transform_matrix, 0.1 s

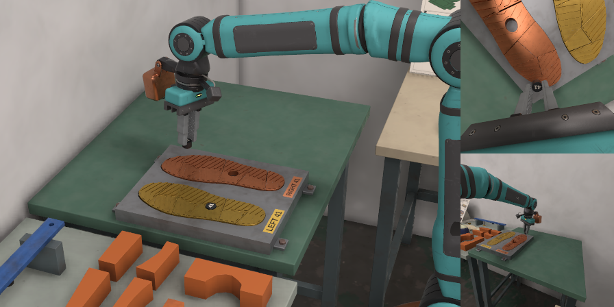R 673 61 85, 4 13 -99, 22 97 14, 20. Camera -86 1304 930, 40 -76 -52, -89 -46 -1
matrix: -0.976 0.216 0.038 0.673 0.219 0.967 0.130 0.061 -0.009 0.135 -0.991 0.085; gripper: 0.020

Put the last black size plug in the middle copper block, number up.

matrix: -0.991 -0.136 -0.015 0.603 -0.137 0.986 0.096 0.067 0.001 0.097 -0.995 0.086; gripper: 0.000
